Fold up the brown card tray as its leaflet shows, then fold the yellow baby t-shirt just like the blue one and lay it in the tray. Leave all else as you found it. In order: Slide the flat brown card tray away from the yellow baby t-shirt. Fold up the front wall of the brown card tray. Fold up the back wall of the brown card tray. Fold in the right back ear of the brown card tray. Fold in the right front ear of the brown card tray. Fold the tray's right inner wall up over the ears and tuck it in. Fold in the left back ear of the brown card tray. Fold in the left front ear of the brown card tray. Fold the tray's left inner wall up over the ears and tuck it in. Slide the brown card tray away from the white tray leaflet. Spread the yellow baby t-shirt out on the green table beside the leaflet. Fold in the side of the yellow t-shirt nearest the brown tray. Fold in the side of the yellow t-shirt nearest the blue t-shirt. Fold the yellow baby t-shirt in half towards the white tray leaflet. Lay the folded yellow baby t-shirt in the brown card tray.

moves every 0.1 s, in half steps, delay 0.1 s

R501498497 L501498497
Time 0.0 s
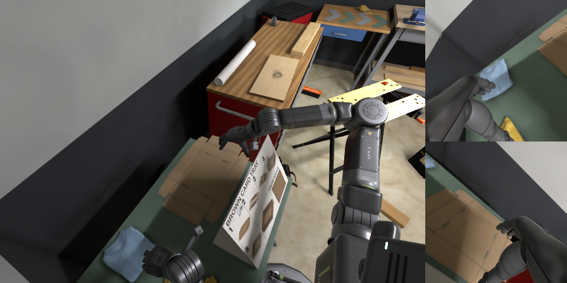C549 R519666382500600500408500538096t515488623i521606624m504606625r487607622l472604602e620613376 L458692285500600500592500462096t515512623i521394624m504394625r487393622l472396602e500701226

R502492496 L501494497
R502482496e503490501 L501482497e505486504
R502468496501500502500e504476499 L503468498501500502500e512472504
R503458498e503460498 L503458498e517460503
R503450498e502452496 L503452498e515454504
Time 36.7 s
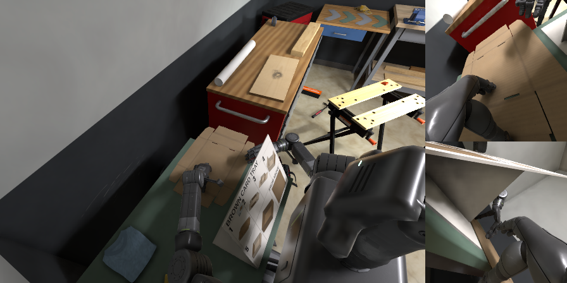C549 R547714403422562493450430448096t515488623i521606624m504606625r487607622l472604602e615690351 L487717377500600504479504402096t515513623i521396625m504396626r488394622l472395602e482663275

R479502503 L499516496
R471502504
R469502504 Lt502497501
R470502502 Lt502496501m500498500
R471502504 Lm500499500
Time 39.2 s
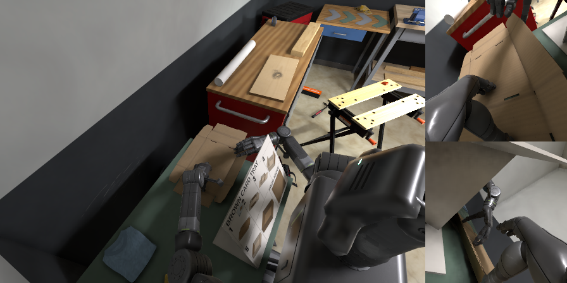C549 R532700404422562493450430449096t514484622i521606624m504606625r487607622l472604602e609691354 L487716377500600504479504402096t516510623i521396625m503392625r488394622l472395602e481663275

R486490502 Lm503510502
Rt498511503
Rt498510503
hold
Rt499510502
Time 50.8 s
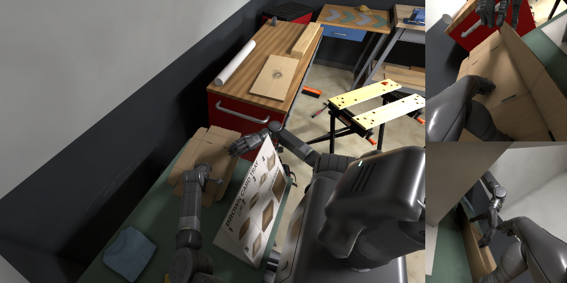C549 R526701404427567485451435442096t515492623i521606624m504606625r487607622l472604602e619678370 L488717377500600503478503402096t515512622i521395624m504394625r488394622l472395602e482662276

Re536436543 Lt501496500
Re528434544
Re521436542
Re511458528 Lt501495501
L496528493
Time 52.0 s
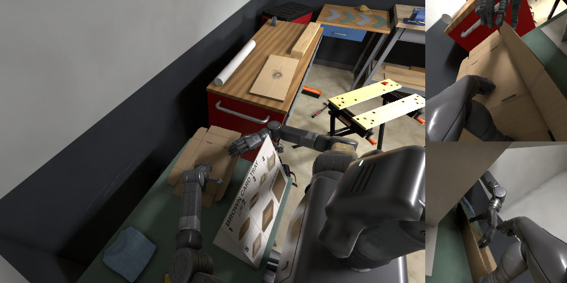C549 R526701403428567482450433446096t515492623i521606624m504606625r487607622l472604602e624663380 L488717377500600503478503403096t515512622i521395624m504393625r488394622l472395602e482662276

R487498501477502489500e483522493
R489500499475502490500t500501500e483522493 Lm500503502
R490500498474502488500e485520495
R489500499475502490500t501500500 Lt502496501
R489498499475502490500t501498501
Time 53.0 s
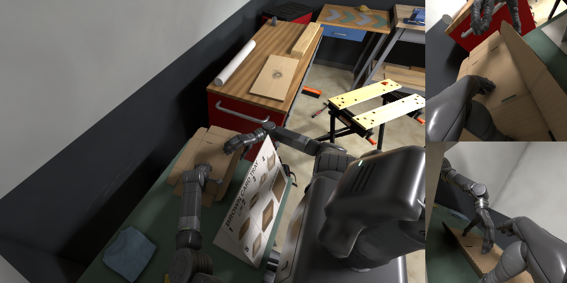C549 R521700402439567457436427477096t516487623i521606624m504606625r487607622l472604602e617670380 L487717377500600504478504403096t516512622i521395624m504394626r488394622l472395602e482662276

R480484507
R478486509
R478488509t499502501
R478492509t498503501
R478494509
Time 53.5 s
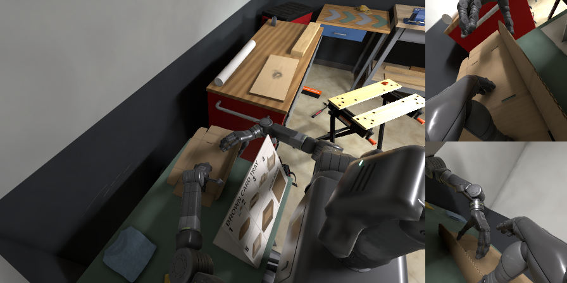C549 R517696404439567457436427476096t516485622i521606624m504606625r487607622l472604602e613670382 L487717377500600503478503403096t516512622i521395624m504394625r488394622l472395602e482662276

R477496510t497505501
R475498508
R475500508t496505501
R474500510t495506501
R475504508t495507501
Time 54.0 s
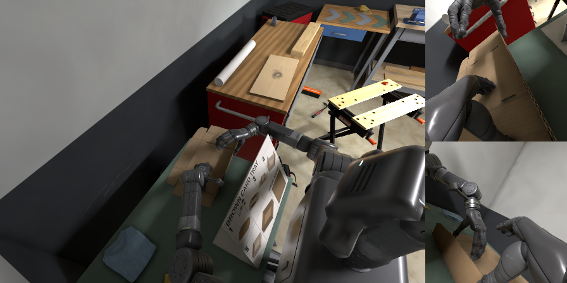C549 R512695406440567457436427476096t518486622i521606624m504606625r487607622l472604602e608670384 L488717377500600503478503403096t515512622i521395624m504394625r488394622l472395602e482662276

R475506508t494507501
R475508508t495506501
R477508507t495504500
R484506503t494504500
hold
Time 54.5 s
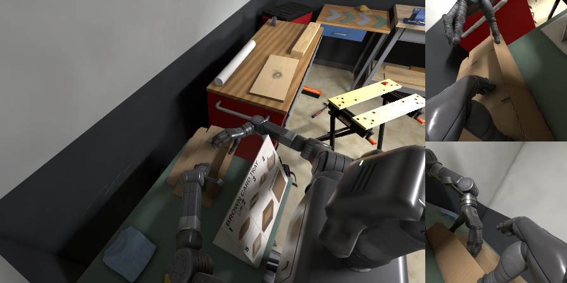C549 R507697408440567457436427477096t517489623i521606624m504606625r487607622l472604602e603671385 L487717377500600503478503403096t516512622i521395624m504394625r488394622l472395602e482662276

hold
R494502500t494503500
hold
hold
Rt494504501
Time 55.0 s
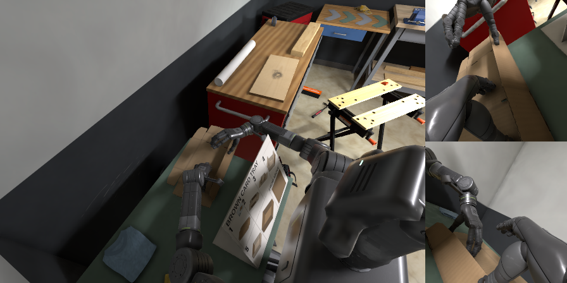C549 R507697408440567457436427477096t516489622i521606624m504606625r487607622l472604602e603672385 L487717377500600503478503403096t515512622i521395624m504393625r488394622l472395602e482662276

Lm500503501
hold
Rt494504500 Lt502496501
hold
hold
Rt495503500
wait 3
Lm500503502
hold
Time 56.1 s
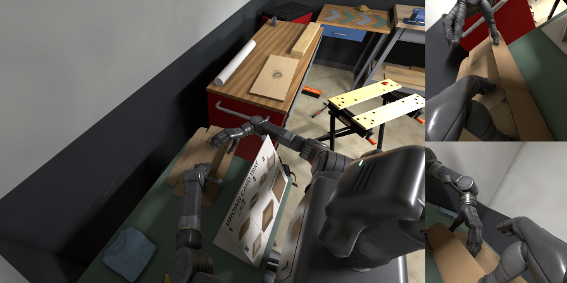C549 R507697408440567457436427477096t515490623i521606624m504606625r487607622l472604602e603672385 L487717377500600503478503402096t516512622i521395624m504393625r488394622l472395602e482662276

hold
hold
Lm501503502
Rt496503500
hold
Lt502496501m500503502
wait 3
Lm500503501
hold
Rt497503500
hold
R494504500
R490506501
R487508501
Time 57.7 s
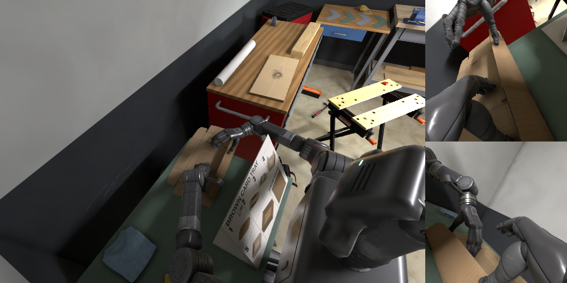C549 R506697408440567457436427476096t515491622i521606624m504606625r487607622l472604602e603672385 L487717377500600503478503402096t516512622i521395624m504394625r488394622l472395602e482662276

R486508502
R487506501
R492504499500500503500
R503496495e511496501
R515488490t497502500
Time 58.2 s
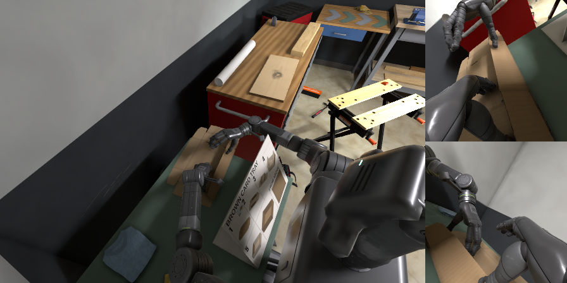C549 R505698409439567457436427477096t515491622i521606624m504606625r487607622l472604602e602672386 L487717377500600503478503402096t516512622i521395624m504394625r488394622l472395602e482662276

R522486489501498502500
R520492490
R516496491
R516498491
R517500493t499501500
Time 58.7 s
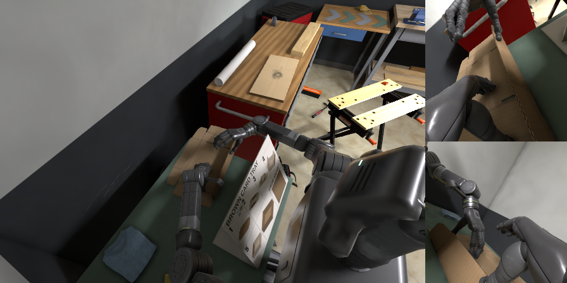C549 R511695406439567457437427476096t514492622i521606624m504606625r487607622l472604602e609670384 L487717377500600503478503402096t516512622i521395624m504394625r488394622l472395602e482662276

R519502491
R519504491t501500500
R517506493
R512506492
Rt501499501
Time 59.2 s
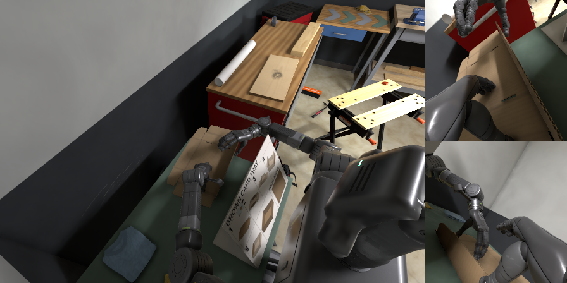C549 R517696404439567457437426476096t514492622i521606624m504606625r487607622l472604602e613670382 L487717377500600503478503402096t516512622i521395624m504394625r488394622l472395602e482662276

R497500500t501497501
Rt501496501
hold
Rt500499500
hold
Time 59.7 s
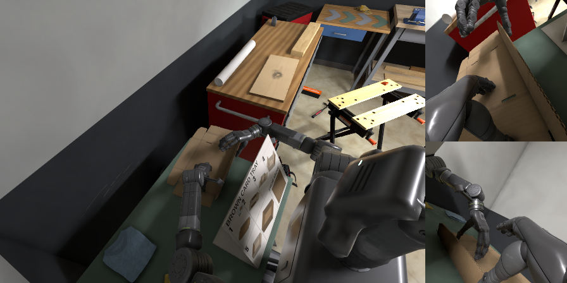C549 R517696404439566457437426476096t515488623i521606624m504606625r487607622l472604602e614670382 L487717377500600503478503403096t516511622i521395624m504393625r488394622l472395602e482662276

hold
hold
Lm499503501
hold
hold
hold
Lm500503502
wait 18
R484496506
R472492511500502497500
R464494516e473496518 Lt503496501m501504501
R459500517t498501500e466500519
